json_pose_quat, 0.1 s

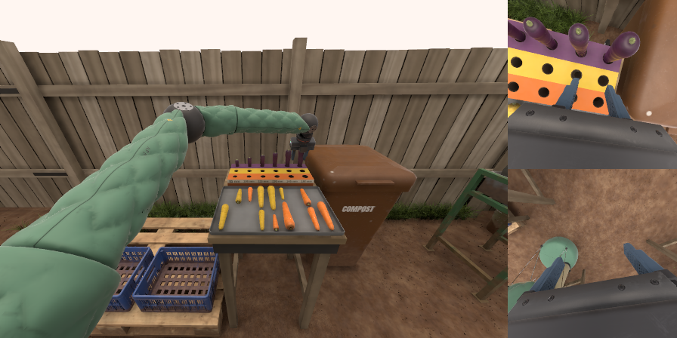R 426 -606 294, 0 0 -100, 0 -100 0, 110. L 999 -41 141, 37 7 -93, 20 -98 0, 49. Base. Head 12 27. Camera 149 14 500, 87 19 -46, 21 -98 -1
{"right": {"position": [0.426, -0.606, 0.294], "rotation": [0.001, -1.000, 0.000, 0.001], "gripper": 0.110}, "left": {"position": [0.999, -0.041, 0.141], "rotation": [0.017, -0.976, -0.100, -0.190], "gripper": 0.049}, "base": [0.000, 0.000, 0.000], "head": [0.213, 0.473]}

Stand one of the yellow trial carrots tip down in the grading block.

{"right": {"position": [0.425, -0.606, 0.294]}, "left": {"position": [0.972, -0.027, 0.129], "rotation": [0.008, -0.989, -0.102, -0.109], "gripper": 0.047}}
